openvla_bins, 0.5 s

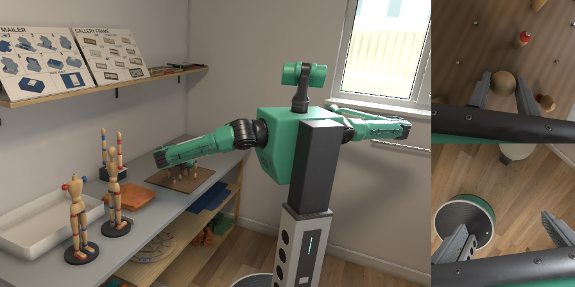R 675 4 1999, -6 94 34, 95 -5 30, 110. L -190 185 2063, 2 72 69, 98 11 -15, 35. Base. Camera 927, 6 -94 -34

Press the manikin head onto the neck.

128 128 128 128 128 128 255 128 116 122 128 126 127 1 128 128 128
